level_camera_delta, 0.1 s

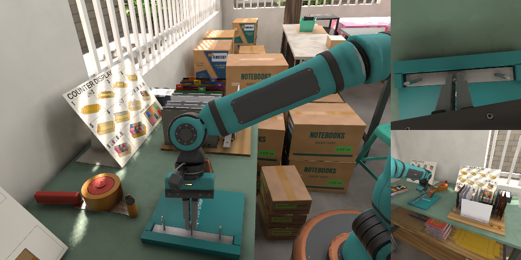R -37 503 413, -3 92 -39, -100 0 9, 5. Base. Camera 1369, -3 51 86, 100 5 0

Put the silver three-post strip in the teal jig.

R500500500500500500515 B500500500
